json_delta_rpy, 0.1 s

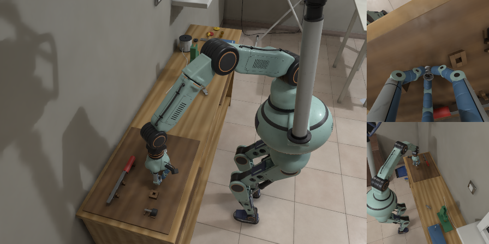R 395 444 36, 0 0 -100, 79 61 0, 17, tips 0 -15 147, 14 8 147, -16 9 147. Base. Camera 89 1068 1018, 22 -68 -70, -96 -28 -2

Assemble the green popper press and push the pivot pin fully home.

{"arm": {"grip": 0.01, "thumb": {"thumb_x": 0.0, "thumb_y": 1.0, "thumb_z": -0.6}, "index": {"index_x": -1.0, "index_y": -0.7, "index_z": -0.5}, "middle": {"middle_x": 1.5, "middle_y": -0.5, "middle_z": -0.6}}}
